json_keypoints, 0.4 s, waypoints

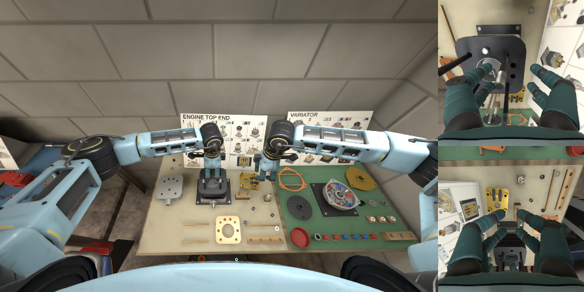R 403 -173 1005, 0 0 -100, -100 -1 0, 17, tips 18 -16 131, 19 17 131, -19 16 131, -19 -16 131. L 440 24 960, 0 0 -100, 100 -1 0, 59, tips 18 38 131, 19 -37 131, -19 -38 131, -19 38 131. Base. Head 0 52. Camera 130 -1 1526, 62 0 -79, 0 -100 0
{"right": {"points": [403.3, -172.6, 1125.1, 421.7, -172.4, 1005.1, 384.9, -172.7, 1005.1], "thumb": [18.4, -16.5, 131.5], "index": [18.6, 16.5, 130.7], "middle": [-18.6, 15.8, 130.9], "ring": [-18.6, -15.7, 131.1]}, "left": {"points": [440.6, 23.8, 1079.7, 480.2, 23.3, 959.7, 400.7, 24.1, 959.8], "thumb": [18.2, 38.2, 130.6], "index": [18.6, -37.5, 130.9], "middle": [-18.6, -38.0, 130.9], "ring": [-18.6, 37.8, 131.2]}, "base": [0.0, 0.0, 0.000], "head": [-0.001, 0.901]}

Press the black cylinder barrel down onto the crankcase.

{"right": {"points": [404.2, -172.3, 1124.8, 422.8, -171.3, 1004.8, 385.7, -171.8, 1004.8], "thumb": [18.4, -17.0, 131.5], "index": [18.6, 18.3, 130.7], "middle": [-18.6, 15.7, 131.0], "ring": [-18.6, -16.2, 131.2]}, "left": {"points": [442.7, 26.0, 1065.7, 482.3, 26.0, 945.6, 402.7, 25.4, 945.8], "thumb": [18.2, 38.4, 130.6], "index": [18.6, -37.7, 130.8], "middle": [-18.6, -38.3, 130.9], "ring": [-18.6, 38.1, 131.2]}, "base": [0.3, 0.1, 0.000], "head": [0.002, 0.896]}
